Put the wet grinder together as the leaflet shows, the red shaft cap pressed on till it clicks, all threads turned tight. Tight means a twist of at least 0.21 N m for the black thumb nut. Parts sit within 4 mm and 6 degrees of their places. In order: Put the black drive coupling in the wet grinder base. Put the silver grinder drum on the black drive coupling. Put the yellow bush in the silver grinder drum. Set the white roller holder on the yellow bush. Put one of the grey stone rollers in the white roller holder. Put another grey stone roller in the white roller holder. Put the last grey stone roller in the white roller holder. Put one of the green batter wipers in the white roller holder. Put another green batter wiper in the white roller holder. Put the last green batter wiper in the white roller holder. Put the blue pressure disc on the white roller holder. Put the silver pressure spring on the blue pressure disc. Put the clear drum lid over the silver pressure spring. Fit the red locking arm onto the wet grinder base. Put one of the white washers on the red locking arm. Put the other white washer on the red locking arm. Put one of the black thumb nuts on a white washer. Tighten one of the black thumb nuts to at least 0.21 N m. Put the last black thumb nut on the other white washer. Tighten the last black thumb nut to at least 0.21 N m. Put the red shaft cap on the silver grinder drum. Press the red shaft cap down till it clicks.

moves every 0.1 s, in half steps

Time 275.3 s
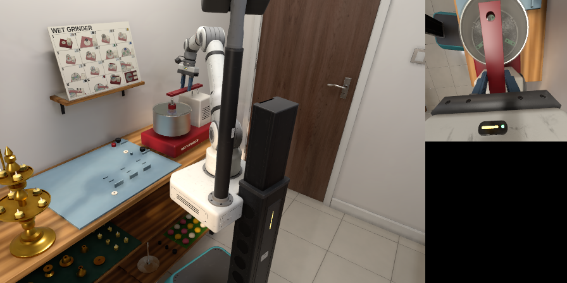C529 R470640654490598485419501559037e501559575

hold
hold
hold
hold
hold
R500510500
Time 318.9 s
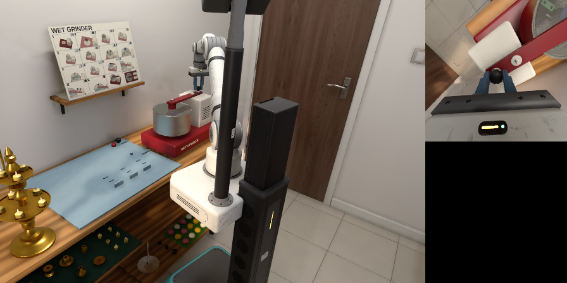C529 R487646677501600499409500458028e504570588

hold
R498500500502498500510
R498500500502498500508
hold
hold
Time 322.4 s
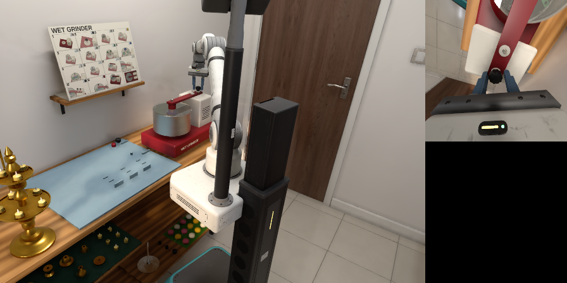C529 R487646677501600499401501510036e504570588

hold
R500498500500494500500
R500500500500500500480
hold
hold
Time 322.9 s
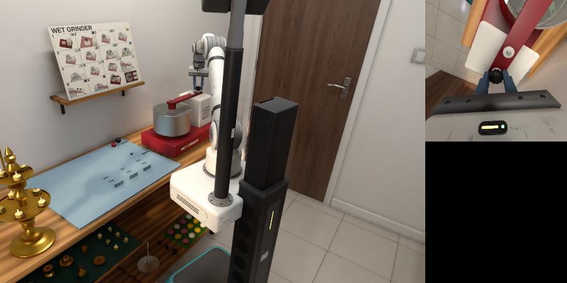C529 R487646677501600500400501504030e504569588

hold
hold
hold
R498498500500546502500
R498498500500592502500
R498498500500618500500
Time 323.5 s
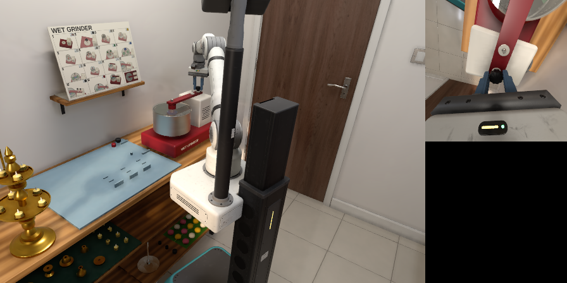C529 R487646677501600500406501533029e504570588

R498498500502620500500
R498498500502620500500
R498498500502620500500
R498498500502620500500
R498498500502620500500
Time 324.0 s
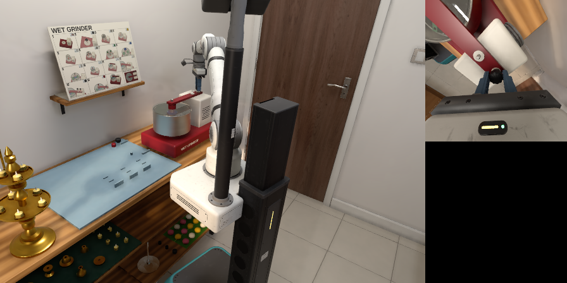C529 R487646677502600499480501598029e504570588

R498498498502620500500
R498498498502620500500
R498498498502620500500
R498498498502620500500
R498498498502620500500
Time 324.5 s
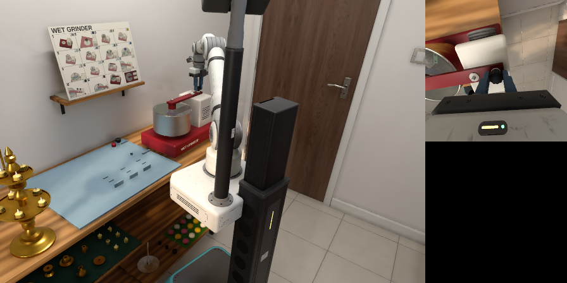C529 R487646678501600499575500567029e504570588

R498498498502618500500
R498498498502618498500
R498498498502620498500
R498498498502620498500
R498498498502620500500
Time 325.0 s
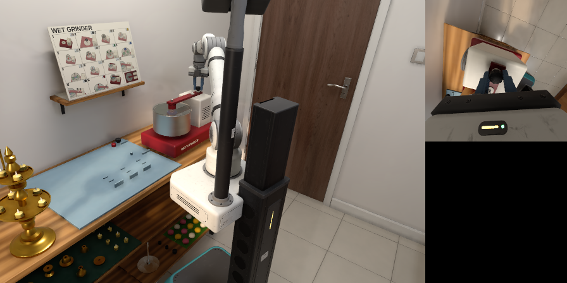C529 R487646678501600500595499470029e504570588

R498498498502620500500
R498498498500620500500
R496498497500620500500
R496498497502620500500
R496498497502620500500
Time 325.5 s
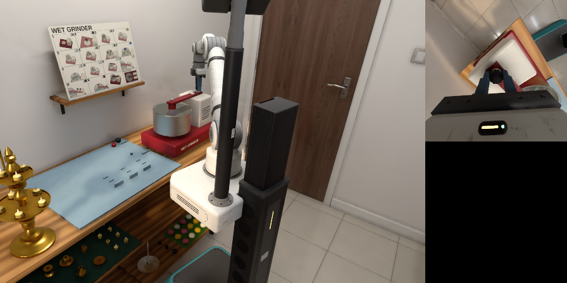C529 R487647677501600500523499403029e504570588

R496498497502620500500
R496498497502620500500
R496498499502618500500
R496498499502618500500
R498498500502612500500
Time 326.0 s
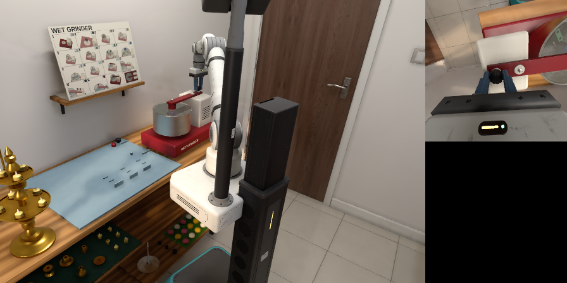C529 R487647677501600499428500430029e504570588

R498498500502574500500
R498498500502532500500
hold
hold
R498498500502498500510
R498498500502498500507
